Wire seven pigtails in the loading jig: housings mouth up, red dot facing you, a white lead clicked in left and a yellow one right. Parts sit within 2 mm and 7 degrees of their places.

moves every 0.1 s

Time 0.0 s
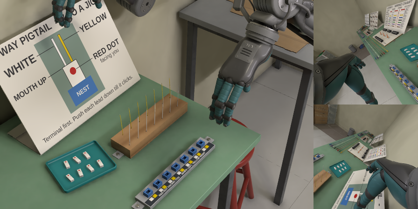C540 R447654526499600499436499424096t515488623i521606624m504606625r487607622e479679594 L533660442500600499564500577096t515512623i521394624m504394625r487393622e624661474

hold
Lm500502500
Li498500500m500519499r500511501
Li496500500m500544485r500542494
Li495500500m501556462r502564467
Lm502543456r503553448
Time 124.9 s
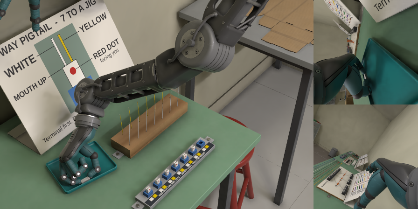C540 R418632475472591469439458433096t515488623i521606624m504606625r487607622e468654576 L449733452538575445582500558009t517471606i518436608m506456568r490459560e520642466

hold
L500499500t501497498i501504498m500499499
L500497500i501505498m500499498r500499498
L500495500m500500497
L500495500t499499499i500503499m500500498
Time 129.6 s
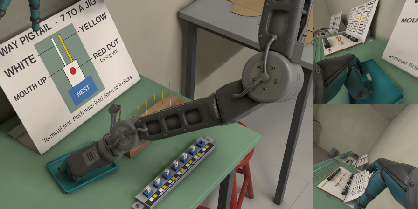C540 R418632475472591469439458433096t515488623i521606624m504606625r487607622e468654576 L444733464478588541588500547017t517476606i517431608m506457574r490460565e550642439

Lm500500501r500500501
L500499500
L500494500498500498500
L500490499494500496500
L500490499487500492500
L500493500480500489500
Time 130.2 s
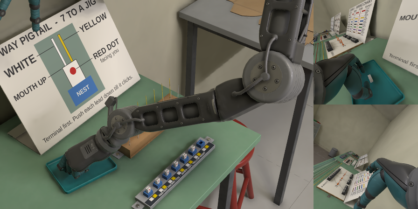C540 R418632475472591469439458433096t515488623i521606624m504606625r487607622e468654576 L444730463485594530588499547017t517476606i517431608m506457574r490460566e550641438

L500494502476500487500
L500495502475500486500
L500496501475501486500e474500511
L499497501475501486500e471500513
L499497500475500486500
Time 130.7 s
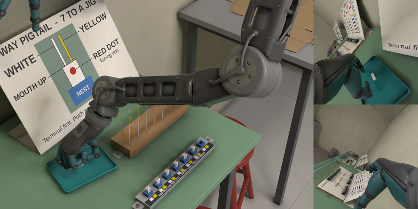C540 R418633475472591469439458433096t515488623i521606624m504606625r487607622e468654576 L445728462507599487588500547017t517476606i517431608m506457574r490460566e540642443

L500498501475500486500
L500498501476500486500
L500499500477500487500
L500498500482500490500
L500499500488500493500
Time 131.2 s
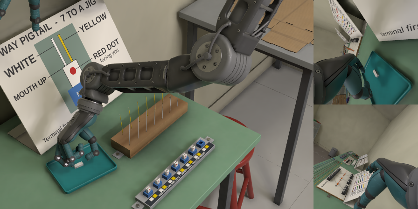C540 R418632475472591469439458433096t515488623i521606624m504606625r487607622e468654576 L446726461526584452588500547017t517476606i517431608m506457574r490460566e527643455

L500499499494500496500
L500500500
hold
hold
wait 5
L496506505497499499500
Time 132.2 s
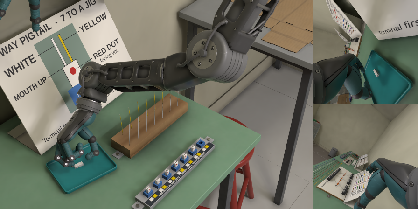C540 R418632475472591469439458433096t515488623i521606624m504606625r487607622e468654576 L446726461528582450588500547017t517476606i517431608m506457574r490460566e525643458

L492511509495497498500
L491512512495497498500
L494511508497498498500
L498511502
L500509501
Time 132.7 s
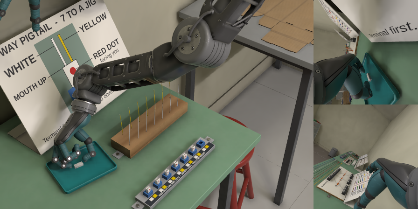C540 R418633475472591469439458433096t515488623i521606624m504606625r487607622e468654576 L443731464532578446586500550017t517476606i517431608m506457574r490460566e518642471

L500505500
L500502500
hold
L500500500
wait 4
L500501500
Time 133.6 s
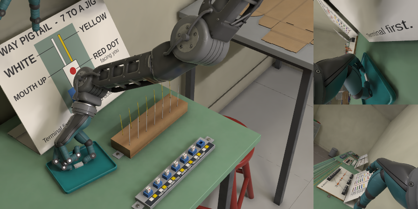C540 R418632475472591469439458433096t515488623i521606624m504606625r487607622e468654576 L443733464532578446586500550017t517476606i517431608m506457574r490460566e517642472

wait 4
Li500499500
hold
hold
hold
Lt501495500i501505500
hold
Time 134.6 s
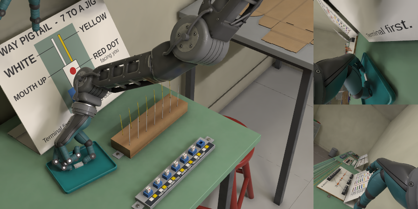C540 R418632475472591469439458433096t515488623i521606624m504606625r487607622e468654576 L443733464532578446586500550014t517474606i517432608m506457574r490460566e517642472

hold
Li500505500
Lt500499500i500505500
Lt500502500i500501500
Lt500499499i500502499m500500498r500500499
Lt500496498i501503498m500500497r500500497
